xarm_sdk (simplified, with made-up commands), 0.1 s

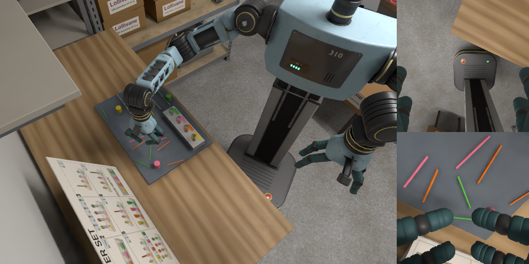R 461 -411 93, 10 7 -99, -17 98 5, 15, tips 19 -15 109, 19 15 109, -19 15 109, -19 -15 109. L 434 126 370, 0 0 -100, 0 -100 0, 112, tips 19 66 131, 19 -66 131, -19 -66 131, -19 66 131. Base. Camera 830 -38 965, -48 -22 -85, -48 88 4
right.set_servo_cartesian([461.3, -411.4, 93.1, 177.2, 6.5, -170.3])
right.set_gripper_position(111)
right.move_thumb(18.6, -15.5, 109.3)
right.move_index(18.6, 15.4, 109.2)
right.move_middle(-18.6, 15.2, 108.8)
right.move_ring(-18.6, -15.2, 108.7)
left.set_servo_cartesian([434.4, 126.1, 370.3, -179.9, 0.0, 0.0])
left.set_gripper_position(850)
left.move_thumb(18.6, 66.1, 131.0)
left.move_index(18.6, -66.1, 131.0)
left.move_middle(-18.6, -66.1, 131.0)
left.move_ring(-18.6, 66.2, 131.0)
base.move(0.0, 0.0, 0.0)

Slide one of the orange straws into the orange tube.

right.set_servo_cartesian([492.9, -460.8, 62.2, 179.9, 0.2, -190.7])
right.move_thumb(18.6, -15.6, 109.4)
right.move_index(18.6, 16.2, 109.0)
right.move_middle(-18.6, 15.2, 108.7)
right.move_ring(-18.6, -15.3, 108.7)
left.set_servo_cartesian([434.2, 125.9, 370.4, -180.0, 0.1, 0.0])
